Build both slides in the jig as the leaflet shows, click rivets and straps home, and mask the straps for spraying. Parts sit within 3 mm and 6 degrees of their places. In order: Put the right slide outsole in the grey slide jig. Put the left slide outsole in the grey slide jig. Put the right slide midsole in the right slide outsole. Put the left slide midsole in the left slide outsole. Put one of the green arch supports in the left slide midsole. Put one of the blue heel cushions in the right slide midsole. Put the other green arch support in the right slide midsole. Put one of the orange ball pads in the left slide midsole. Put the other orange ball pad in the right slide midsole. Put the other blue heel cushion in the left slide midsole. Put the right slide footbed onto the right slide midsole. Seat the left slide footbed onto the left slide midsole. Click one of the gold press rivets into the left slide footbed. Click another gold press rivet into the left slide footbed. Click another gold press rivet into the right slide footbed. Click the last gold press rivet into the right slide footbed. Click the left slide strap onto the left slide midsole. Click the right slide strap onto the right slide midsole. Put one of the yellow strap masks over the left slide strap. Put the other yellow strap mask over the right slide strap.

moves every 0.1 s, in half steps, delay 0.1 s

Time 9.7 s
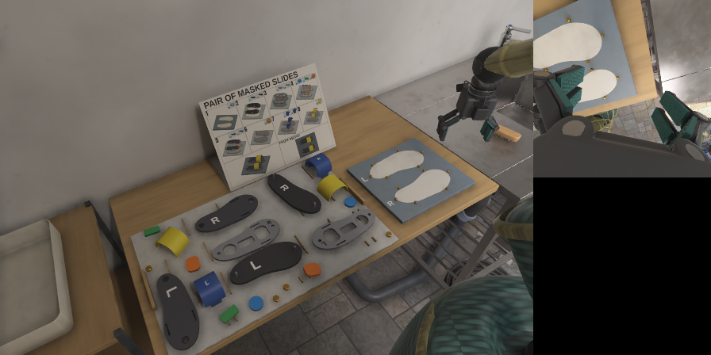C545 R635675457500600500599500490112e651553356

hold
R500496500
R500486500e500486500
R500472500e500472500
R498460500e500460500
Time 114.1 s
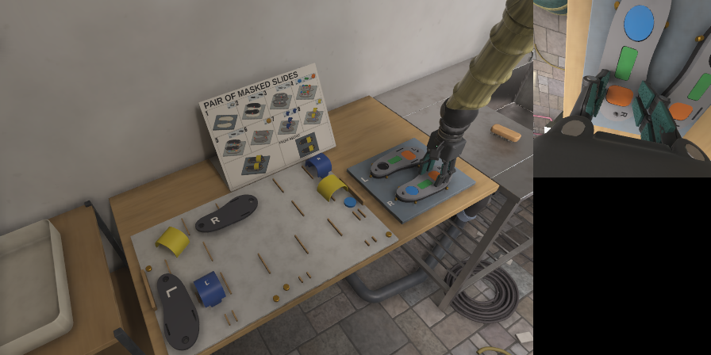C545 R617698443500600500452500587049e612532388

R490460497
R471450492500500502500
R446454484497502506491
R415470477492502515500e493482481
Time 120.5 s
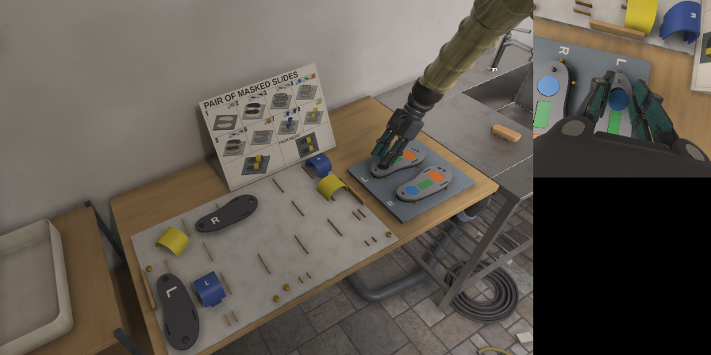C545 R581691458458589482461500592034e608541397

R495502495
R496502497
R498502498
hold
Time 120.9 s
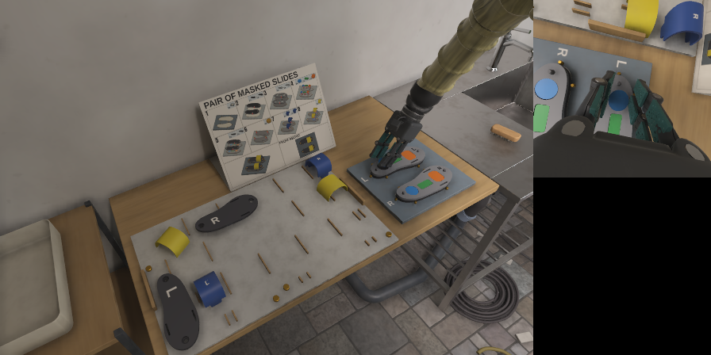C545 R580692457458589482461500592034e608542397

hold
hold
hold
R498498498
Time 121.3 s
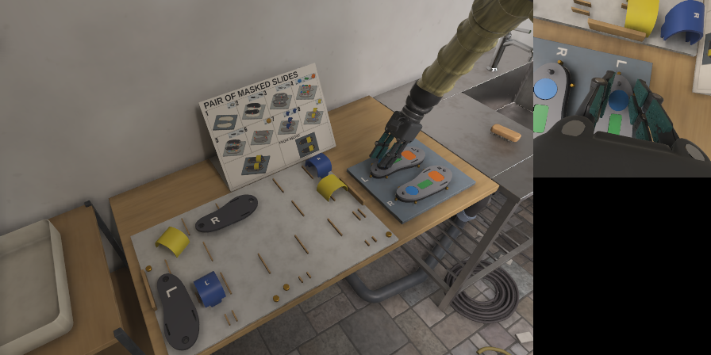C545 R580692457458589482461500592034e608542398

hold
hold
hold
hold
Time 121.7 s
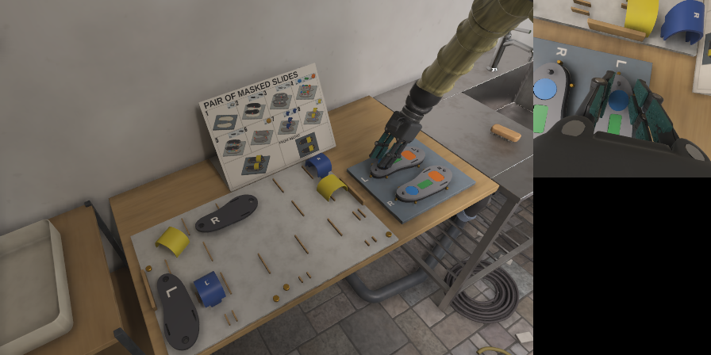C545 R579692457458589482461500592034e608542398

R500506500
R500512502
R500512500
R500506498
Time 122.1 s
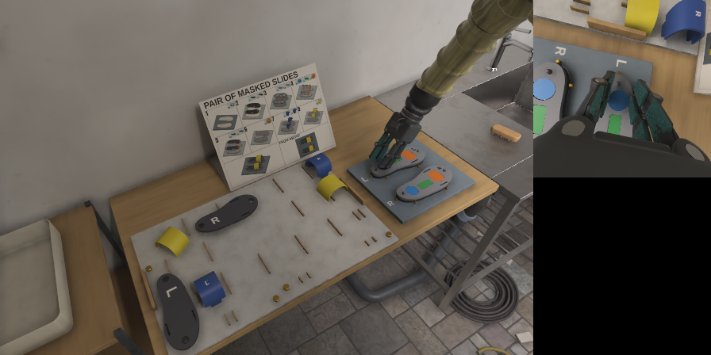C545 R579694458458589482461500592034e608544399

R501504496
hold
R498502498
hold
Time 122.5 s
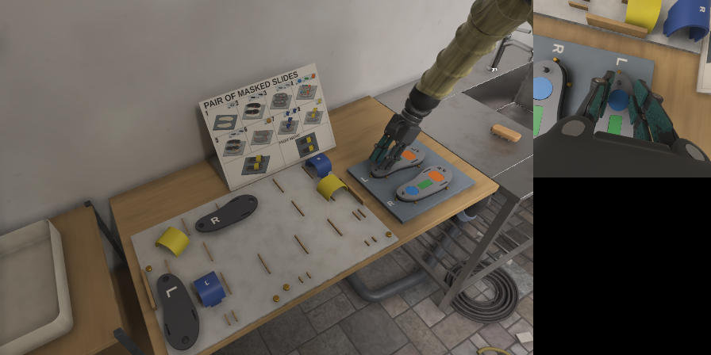C545 R580695457458589482461500592034e608544399

hold
hold
R500500498500500500507
hold
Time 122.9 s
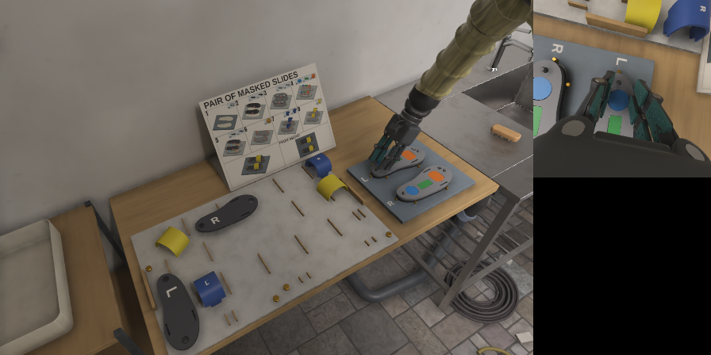C545 R580696457458589482461500592034e608544399

hold
hold
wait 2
R496476497e488484488
R489456494
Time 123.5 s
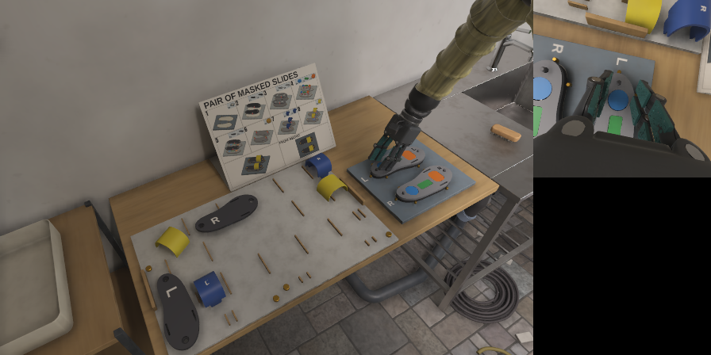C545 R580696457458589482461500592041e608545400

R464452484
R437460472502498498540
R406474463503498494500e438476470
R384490454503498492500e417486471
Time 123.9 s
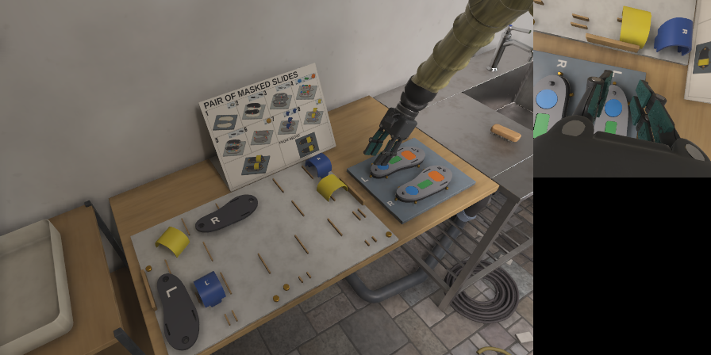C545 R570687454459589482460500592049e599536391

R372500450505496491500e405492471
R374502450507494491500e400494468
R377502455508494489500e395498462
R379504457508494489500e390502455
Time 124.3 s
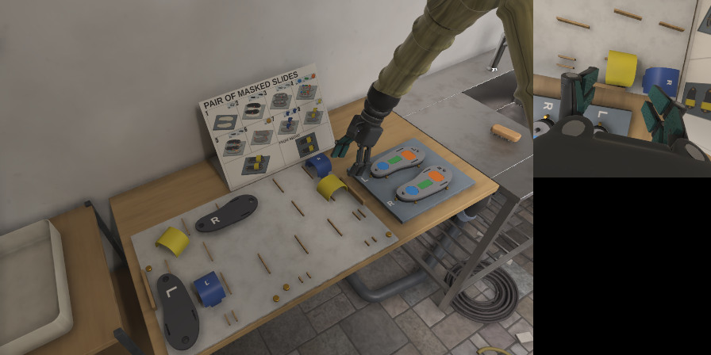C545 R546686445465592485458499591081e583534386

R377506459508494489500e387504446
R375504457506494489500e386508438
R376500453508494489500e385514432
R376498453508492489500e386518424
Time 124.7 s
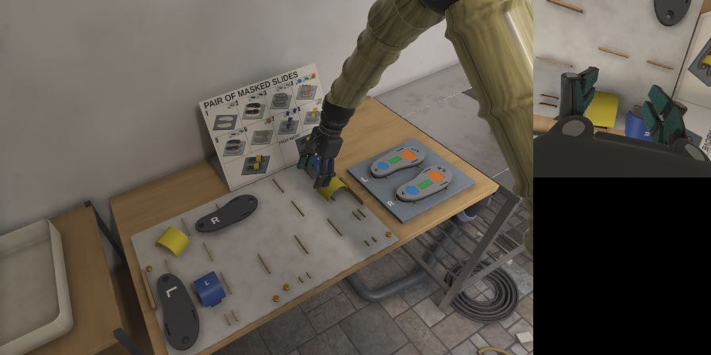C545 R520688436474596488454499589081e558535374

R378502453508494489500e390524423
R377504455506494489500e395532419
R377502455506494489500e399538418
R375502455506494489500e404544415
